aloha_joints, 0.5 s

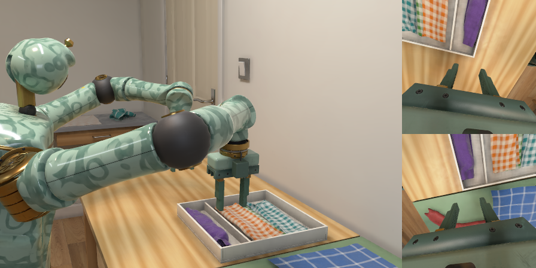R joints 135 43 -111 97 -100 102 -71, 557 -226 154, 0 5 -100, 100 -3 -1, 49. L joints 130 25 -105 88 -99 101 -63, 568 101 154, -1 -5 -100, -100 3 0, 49. Torso joints 170. Base. Camera 101 -1042 521, 41 89 -21, 91 -42 -1
[2.261, 0.433, -1.830, 1.536, -1.725, 1.756, -1.105, 0.44, 2.348, 0.755, -1.937, 1.685, -1.749, 1.778, -1.242, 0.45, 0.170, 0.000, 0.000, 0.000]

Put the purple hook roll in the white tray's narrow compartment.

[2.297, 0.503, -1.825, 1.629, -1.721, 1.774, -1.088, 0.58, 2.392, 0.812, -1.942, 1.749, -1.753, 1.811, -1.248, 0.61, 0.170, 0.000, 0.000, 0.000]
